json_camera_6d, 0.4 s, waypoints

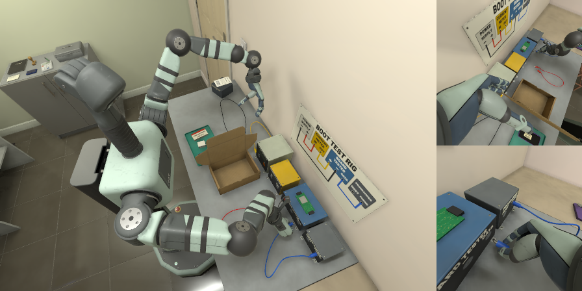R 315 352 928, 50 19 85, 35 85 -39, 3, tips 13 28 105, 14 49 106, 6 37 57, -9 35 51. L 134 -157 918, -50 80 32, -86 -42 -30, 81, tips 13 10 103, 18 -89 104, 3 -89 105, -11 -90 102. Base. Camera 1034, -10 -58 -81
{"right": {"position": [0.315, 0.352, 0.928], "rotation": [0.794, -0.492, -0.357, 0.350, 0.851, -0.392], "gripper": 0.003, "thumb": [0.013, 0.028, 0.105], "index": [0.014, 0.049, 0.106], "middle": [0.006, 0.037, 0.057], "ring": [-0.009, 0.035, 0.051]}, "left": {"position": [0.134, -0.157, 0.918], "rotation": [0.108, 0.423, -0.899, -0.857, -0.419, -0.300], "gripper": 0.081, "thumb": [0.013, 0.010, 0.103], "index": [0.018, -0.089, 0.104], "middle": [0.003, -0.089, 0.105], "ring": [-0.011, -0.090, 0.102]}, "base": [0.000, 0.000, 0.000]}

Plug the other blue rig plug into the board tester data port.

{"right": {"position": [0.318, 0.352, 0.927], "rotation": [0.794, -0.492, -0.358, 0.350, 0.851, -0.392], "gripper": 0.000, "thumb": [0.014, 0.032, 0.103], "index": [0.014, 0.044, 0.104], "middle": [0.006, 0.037, 0.056], "ring": [-0.009, 0.034, 0.051]}, "left": {"position": [0.134, -0.157, 0.918], "rotation": [0.108, 0.424, -0.899, -0.857, -0.419, -0.301], "gripper": 0.081, "thumb": [0.013, 0.010, 0.103], "index": [0.018, -0.089, 0.104], "middle": [0.003, -0.089, 0.105], "ring": [-0.011, -0.090, 0.102]}, "base": [0.000, 0.000, 0.000]}
